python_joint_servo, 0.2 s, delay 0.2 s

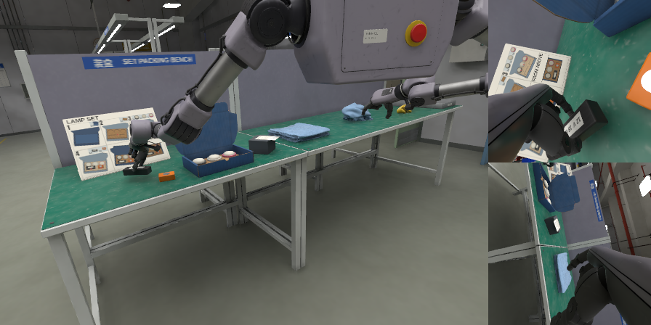R joints -35 62 130 8 -22 0, 435 -360 201, 62 -23 -75, 56 79 23, 56, tips 15 -2 124, 25 95 126, 5 43 74, -11 40 66, -27 37 59. L joints 19 40 57 28 -40 -30, 520 700 55, 2 48 -88, -100 7 2, 22, tips 14 -20 124, 22 -69 125, 5 -45 63, -12 -42 56, -28 -40 51. Torso joints 499. Base. Camera -589 381 410, 93 -13 -33, -16 -98 -7
right.servo_j([-0.606, 1.077, 2.271, 0.139, -0.392, -0.001])
right.gripper.move(0.056)
right.move_thumb(0.015, -0.002, 0.124)
right.move_index(0.025, 0.095, 0.126)
right.move_middle(0.005, 0.043, 0.074)
right.move_ring(-0.011, 0.040, 0.066)
right.move_little(-0.027, 0.037, 0.059)
left.servo_j([0.338, 0.701, 1.001, 0.497, -0.691, -0.520])
left.gripper.move(0.022)
left.move_thumb(0.014, -0.020, 0.124)
left.move_index(0.022, -0.069, 0.125)
left.move_middle(0.005, -0.045, 0.063)
left.move_ring(-0.012, -0.042, 0.056)
left.move_little(-0.028, -0.040, 0.051)
torso.move(0.499)
base.move(0.000, 0.000, 0.000)

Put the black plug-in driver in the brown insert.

right.servo_j([-0.605, 1.072, 2.274, 0.145, -0.396, -0.010])
right.move_index(0.024, 0.095, 0.126)
right.move_ring(-0.011, 0.040, 0.065)
right.move_little(-0.027, 0.038, 0.058)
left.servo_j([0.273, 0.735, 1.099, 0.488, -0.698, -0.510])
left.gripper.move(0.007)
left.move_thumb(0.017, -0.037, 0.121)
left.move_index(0.021, -0.051, 0.120)
left.move_ring(-0.011, -0.041, 0.056)
left.move_little(-0.027, -0.040, 0.051)
